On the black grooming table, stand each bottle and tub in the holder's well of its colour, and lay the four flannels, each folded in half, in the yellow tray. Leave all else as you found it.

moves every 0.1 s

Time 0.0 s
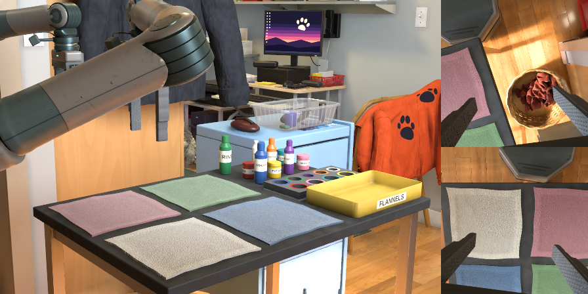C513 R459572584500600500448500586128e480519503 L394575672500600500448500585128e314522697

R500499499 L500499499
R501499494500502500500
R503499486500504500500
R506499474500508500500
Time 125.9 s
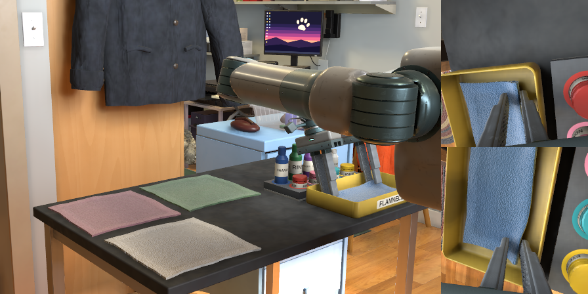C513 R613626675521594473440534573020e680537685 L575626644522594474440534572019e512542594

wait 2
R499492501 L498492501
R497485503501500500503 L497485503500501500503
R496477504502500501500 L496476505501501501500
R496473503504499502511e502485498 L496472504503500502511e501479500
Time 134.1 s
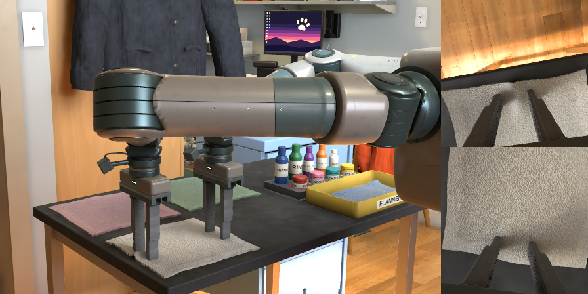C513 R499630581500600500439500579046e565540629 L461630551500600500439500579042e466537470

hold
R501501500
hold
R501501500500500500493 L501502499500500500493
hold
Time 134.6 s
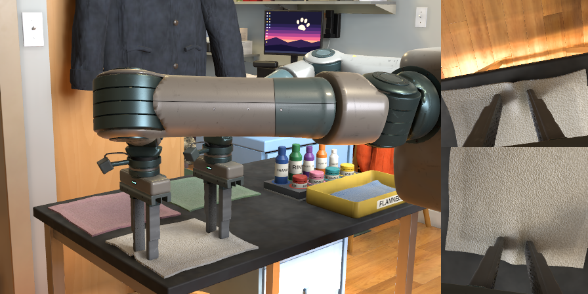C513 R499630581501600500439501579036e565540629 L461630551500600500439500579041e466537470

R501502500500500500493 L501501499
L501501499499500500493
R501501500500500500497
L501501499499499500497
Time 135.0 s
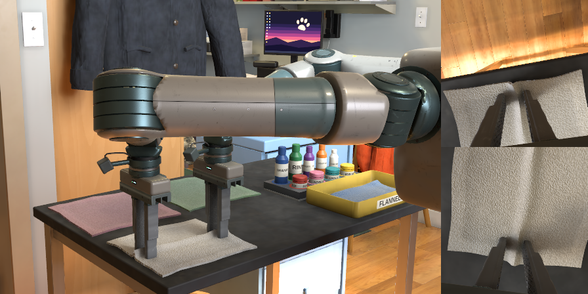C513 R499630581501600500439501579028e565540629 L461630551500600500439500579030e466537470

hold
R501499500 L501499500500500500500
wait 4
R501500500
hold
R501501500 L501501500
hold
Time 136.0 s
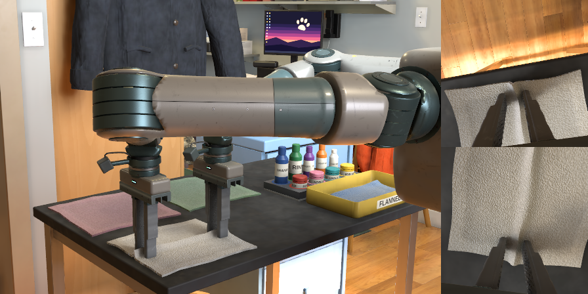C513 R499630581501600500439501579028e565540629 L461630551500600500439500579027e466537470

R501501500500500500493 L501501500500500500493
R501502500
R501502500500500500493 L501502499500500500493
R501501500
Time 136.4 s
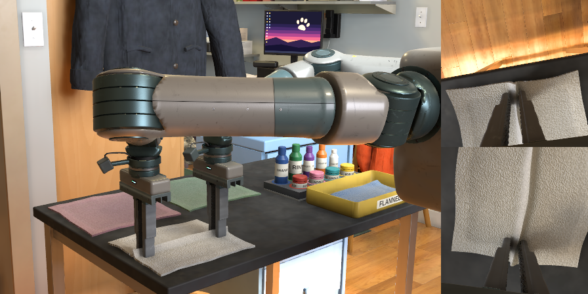C513 R499630581501600500439501579015e565540629 L460630551500600500439500579015e466537470

R501501500500500500494 L501501499500500500494
hold
R501502500500500500497 L502502499500500500497
hold
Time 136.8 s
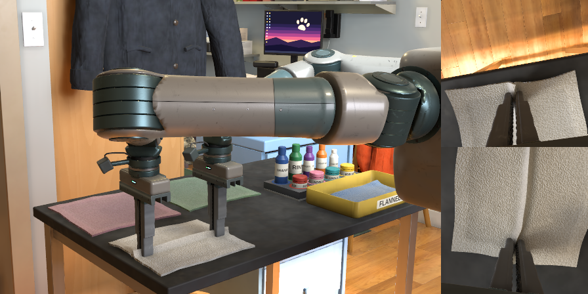C513 R499630581501600500439501579006e565540629 L460630551499600500439499579005e466537470

R502501500500500500497 L502501498499500500497
hold
hold
L502501498500500500504
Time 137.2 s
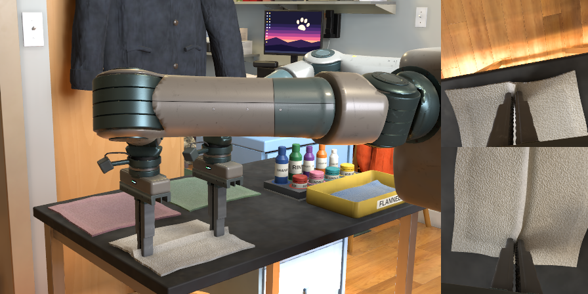C513 R499630581501600500439501579005e565540629 L460630551499600500439499579004e466537470

hold
R502501499500500500504
hold
L502502498499500499500
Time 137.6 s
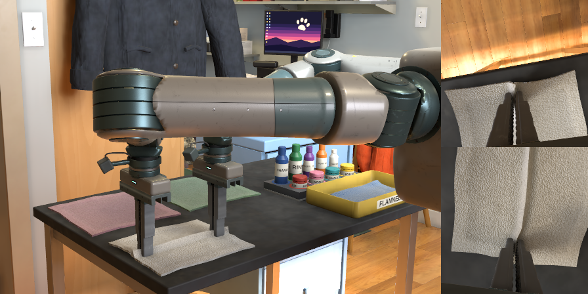C513 R499630581501600500439501579005e565540629 L460630551499600501439499579005e466537470

hold
hold
hold
R502495499 L502495498
R502488499 L502489498
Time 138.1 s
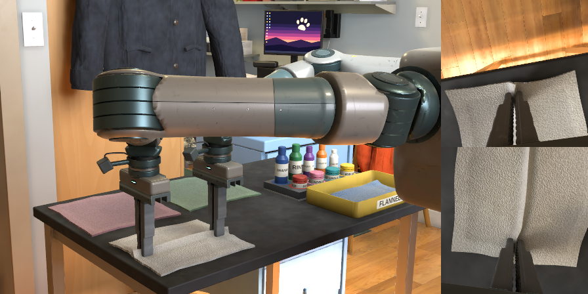C513 R499630581501600500439501579005e565540629 L460630551500600500439500579005e466537470

R502479499 L502480498
R502472500 L502471500
R502466500 L502465500
R502462501 L502462500
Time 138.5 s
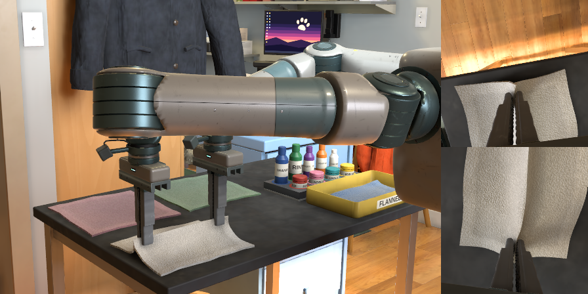C513 R499622581501600500439501579005e566535629 L461622551500600500439500579005e467535468

R501460500 L501460500
R501459500 L501459500
R501459500500499500500 L501459500e502486499
R502459500 L501459500
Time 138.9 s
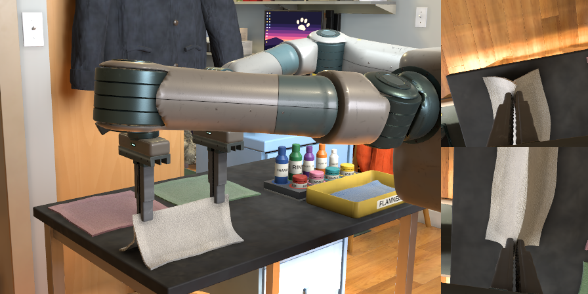C513 R499609581501600500438501579005e567527630 L461608551500600500439500579005e468532467

R503458501 L503459500499499500500
R507459503 L507459502
R515463508 L515463507
R525469514 L525468513
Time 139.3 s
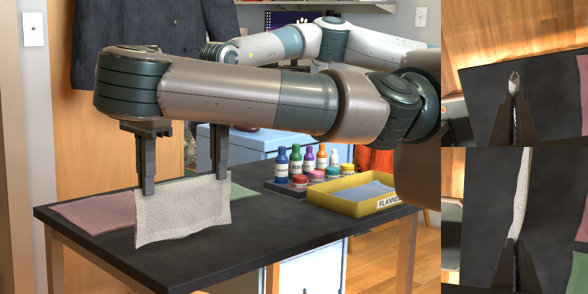C513 R500595582501600500438501578005e570519631 L462595552500600500438500578005e468527467

R536478519 L536477519
R543486524500500500500 L543487523e495484525
R547493525 L547493525e494485529
R548496526 L548496525e495483532
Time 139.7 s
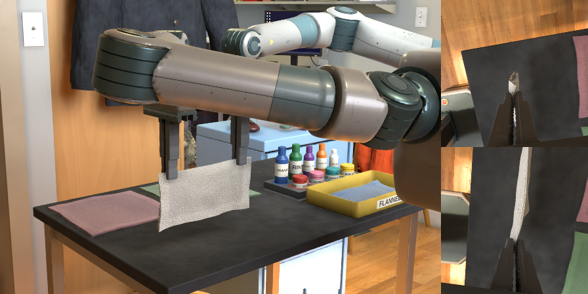C513 R513589589500600500438500578005e579514643 L475589559499600499438500579005e467522475

R549497526500499499500 L549497526e495484535
R549497526 L549497525e496485538
R549496526 L550497526501499499500e497485539
R549496527 L549497526e499483543
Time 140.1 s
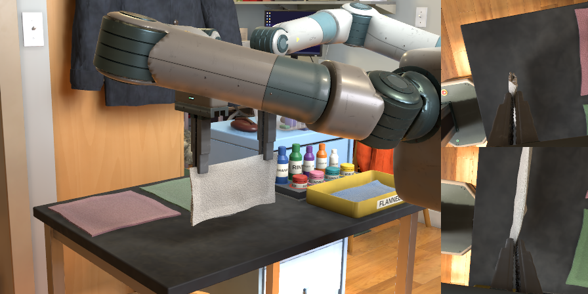C513 R529589598500600500437500578005e591511655 L491589567499600499438500578005e466516488

R549497527 L549497526e501482546
R549497526 L549497526
R549497526 L549497526
R548497526e544497526 L549497526
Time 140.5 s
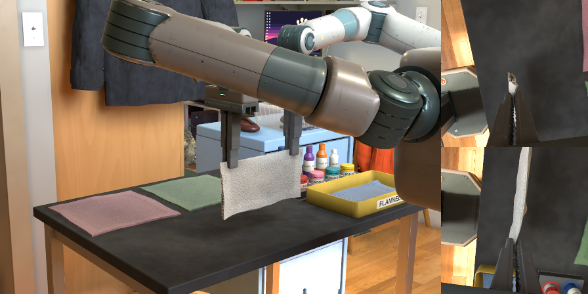C513 R545588607500600500437500578005e606510666 L507588576500600500437500578005e466510503

R548497526e546496524 L549497525
R549497526 L550497526
R549496526500499500500 L549497526500499500500e516483556
R549497527 L550497527e518483556
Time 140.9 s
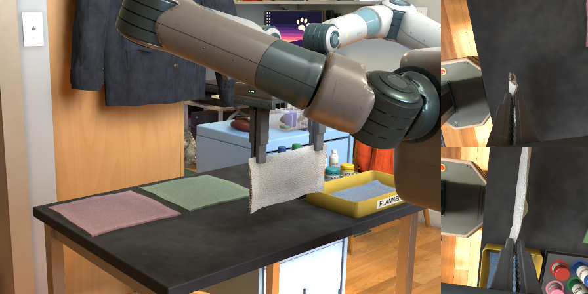C513 R561587615500600500437500578005e622509674 L524587585500600500437500578005e470504522

R549497527 L549496526e521484555
R548497526 L549497526e523487554
R548497526 L548497526e525489553
R547497526501500499500 L548497526e526491551
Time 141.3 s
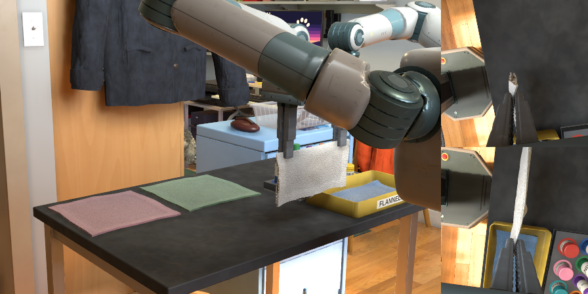C513 R577586625499600499437500577005e642510680 L540586594500600499437500577005e478498540

R547497525 L547497525e528492549
R546498524 L546498524e530493546
R545498524 L545498523e531494544
R544498524 L544498523e531496541
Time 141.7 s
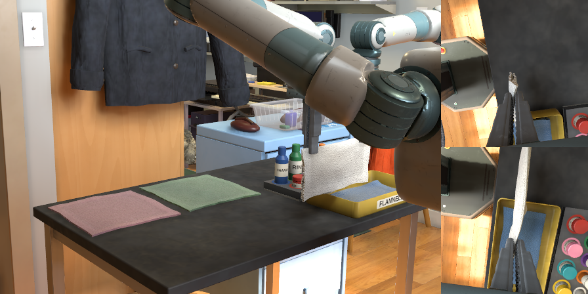C513 R593586633500600500437500577005e662513682 L556586602500600499437500577005e489495557

R542498523 L542499522e531497539
R541499522 L541500522e532498536
R540499521 L540499522e532499534
R540499521 L540499521e533500533
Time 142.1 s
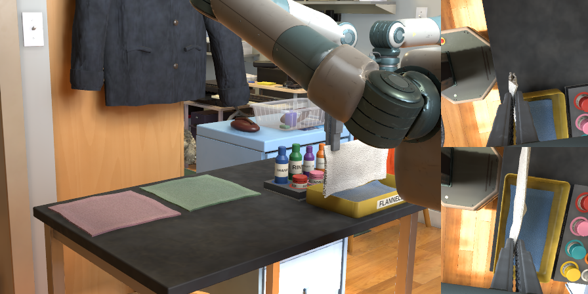C513 R607585641500600500437500577005e682517681 L570586610500600499437501577005e500494569

R540499521501499499500 L540499521e533501531
R540499521 L539500521e534502530
R539500521 L539500521e534502528
R537502520 L537502520e533504527
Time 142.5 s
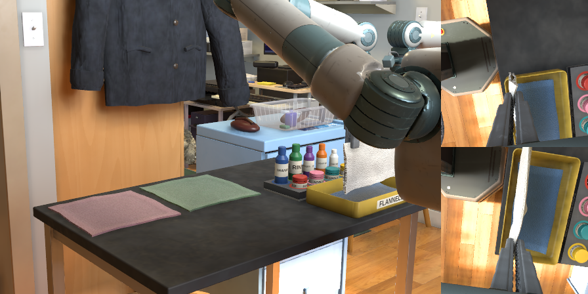C513 R621585649500600500436500577005e700522677 L583586618500600499437500577005e512494580

R531509516 L531509516e528508524
R523516512 L523517511e521512520
R513522507 L513522506e512514515
R506523502 L506524502e505514511
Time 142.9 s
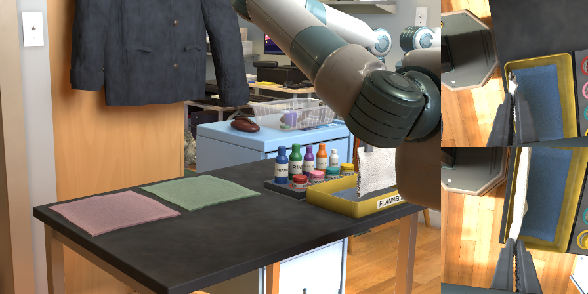C513 R630590654500600500436500577005e711528673 L593590623500600499437500577005e520496587

R502521500 L501521500
R500517499 L500517498
R500510499 L500510498
L500505498
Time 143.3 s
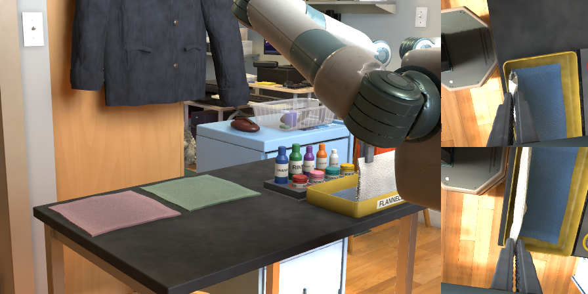C513 R630596654501600500436500577005e712531673 L593596623500600499437500577005e521500589

hold
hold
hold
hold
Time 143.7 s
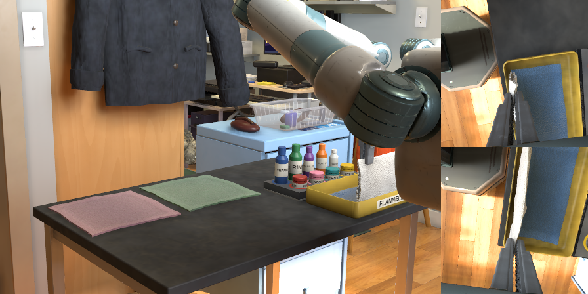C513 R630597654500600500436500577005e712531673 L593597623500600500437500577005e521500589

hold
R499499498 L499499498
R498499498 L498499498
hold
hold
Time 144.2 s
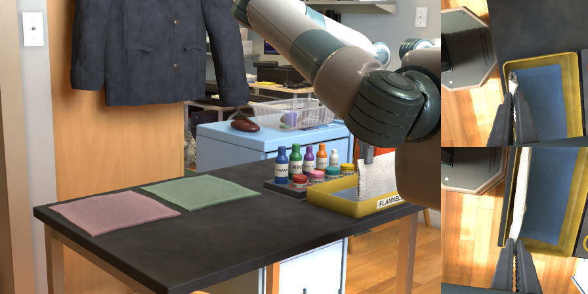C513 R630597654500600500436500577005e711531673 L593597623500600500437500577005e521500589

hold
L500500498
hold
hold
hold
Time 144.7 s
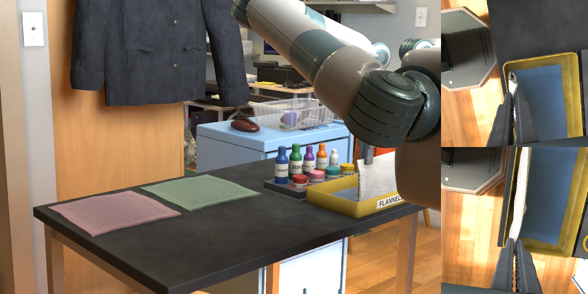C513 R630597654500600500436500577005e711531673 L592598623500600500437500577005e521500589

hold
hold
hold
hold
R500504499 L500504500
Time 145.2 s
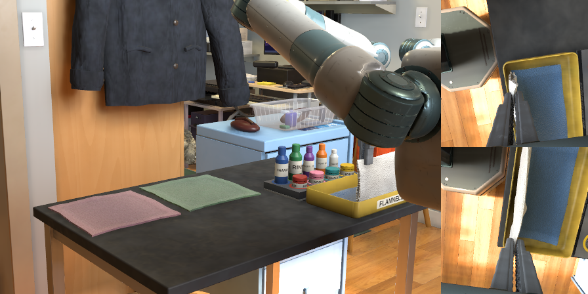C513 R630597654500600500436500577005e711531673 L592598623500600499437500577005e521500589

R500509500500501500500 L499508501500499500500
R497512504499501500500 L496511505499499499500
R493511509498501499500 L492510509499499498500
R490509512497500498500 L489509512498500497500
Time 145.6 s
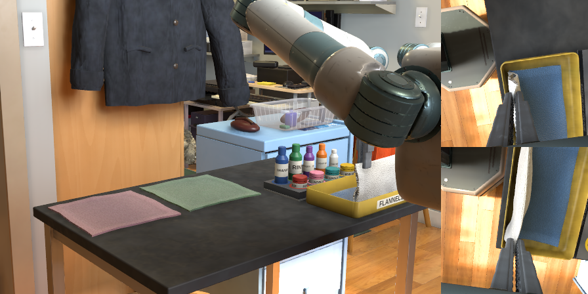C513 R629601655501600499437501578005e711533674 L591601625501600499436502577005e520503590

R488508513497500497500 L488509513497500497500
R488508512496500496500 L488509513496500497500
R489509512496500496500 L489510512495500496500
R490510512495500496500 L489510511495500496500
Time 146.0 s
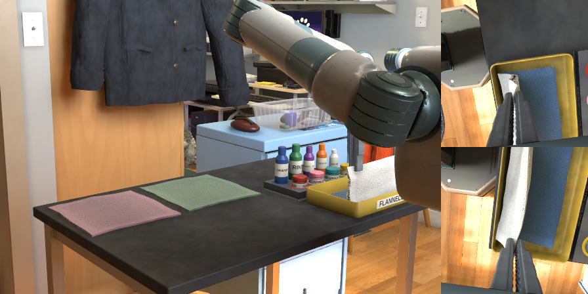C513 R625604660505600494437508577005e705533677 L588604629505600494437508577005e516510591

R490511512496500496500 L489511511495500496500e493518502
R490511511496500496500 L489512511496500496500e494520503
R490512511496499496500 L490512511496500496500e495520503
R490512511496500497500 L490513510496500496500
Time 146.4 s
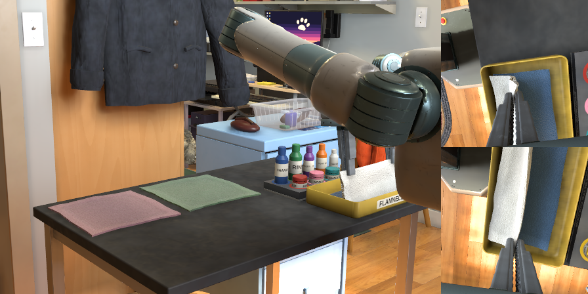C513 R621608664510599488438515577005e699535679 L584608634510599488437515576005e514516591

R490513511496500497500e482501506 L490513510496500496500
R490513510496500497500e482501506 L490513510496500497500
R490513510496500496500e481503507 L491514510496500497500
R491514510496500496500 L491514510496500497500
